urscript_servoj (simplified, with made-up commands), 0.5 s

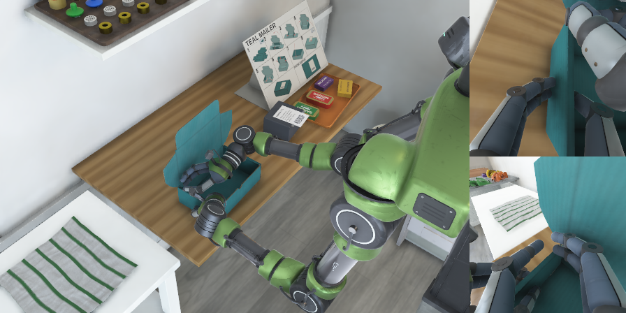R joints -14 32 52 73 -79 12, 700 125 993, 57 72 -39, 79 -62 0, 12, tips 0 -15 146, 12 14 147, -12 15 147. L joints 1 6 89 55 -62 70, 644 136 916, 62 -11 -78, 7 -98 20, 6, tips 0 26 145, 12 4 144, -12 1 147. Torso joints 716. Base. Camera -121 861 2221, 45 -54 -71, -76 -65 0
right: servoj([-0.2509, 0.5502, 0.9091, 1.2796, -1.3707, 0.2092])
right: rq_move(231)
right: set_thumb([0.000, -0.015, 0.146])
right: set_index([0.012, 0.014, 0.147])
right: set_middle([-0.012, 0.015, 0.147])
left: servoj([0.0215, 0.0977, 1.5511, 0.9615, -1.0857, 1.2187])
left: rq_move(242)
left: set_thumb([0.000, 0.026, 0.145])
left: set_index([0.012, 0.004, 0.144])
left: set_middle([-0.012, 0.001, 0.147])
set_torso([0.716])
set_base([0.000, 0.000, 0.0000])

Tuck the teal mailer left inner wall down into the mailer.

right: servoj([-0.1313, 0.4079, 1.1921, 1.2546, -1.4644, 0.3963])
right: rq_move(174)
right: set_thumb([0.000, -0.029, 0.146])
right: set_index([0.012, 0.028, 0.147])
right: set_middle([-0.012, 0.028, 0.147])
left: servoj([0.0200, 0.0961, 1.5666, 0.9559, -1.0920, 1.2318])
left: rq_move(235)
left: set_thumb([0.000, 0.028, 0.145])
left: set_index([0.012, 0.002, 0.145])
left: set_middle([-0.012, -0.002, 0.147])
